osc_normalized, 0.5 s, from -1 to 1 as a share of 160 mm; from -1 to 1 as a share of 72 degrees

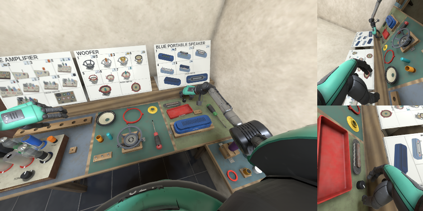R 616 -376 46, 35 -22 -91, 62 78 5, 46, tips 15 17 124, 24 77 126, 6 77 126, -10 41 66, -21 39 59. L 437 327 242, 53 -7 -85, -26 94 -24, 60, tips 15 -9 125, 23 -84 125, 7 -84 125, -10 -40 66, -21 -38 59. Base. Head -14 46. Camera 90 -20 602, 66 -17 -74, -25 -97 1

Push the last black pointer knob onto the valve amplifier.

[0.001, -0.001, -0.041, 0.000, 0.000, 0.000, 0.04, 0.000, 0.000, 0.000, 0.000, 0.000, 0.000, 0.000, 0.000, 0.000, 0.000, 0.000, 0.000, 0.000, 0.000, 0.000, 0.000, 0.000, 0.000, 0.000, 0.000, 0.000, -0.24, 0.000, 0.000, 0.000, 0.000, 0.000, 0.000, 0.000, 0.000, 0.000, 0.000, 0.000, 0.000, 0.000, 0.000, 0.000, 0.000, 0.000, 0.000, 0.000, 0.000]
